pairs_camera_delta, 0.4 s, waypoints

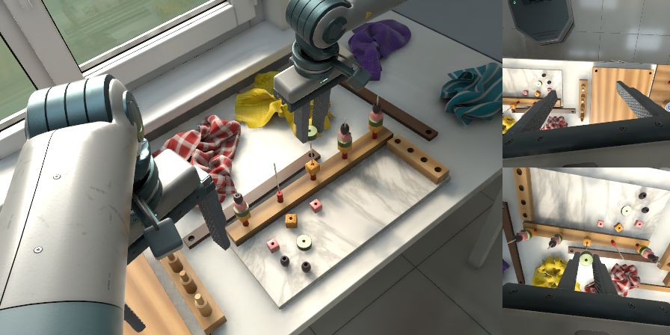R 110 -70 829, 7 54 84, -81 52 -27, 27. L -88 133 539, 15 64 76, -69 61 -38, 128. Camera 780, -15 -64 -76

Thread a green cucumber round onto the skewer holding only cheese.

R: position x=+10 y=+40 z=+47 rotation rx=+0.0 ry=-0.1 rz=+0.0 grip=-2 | L: position x=+0 y=+0 z=+0
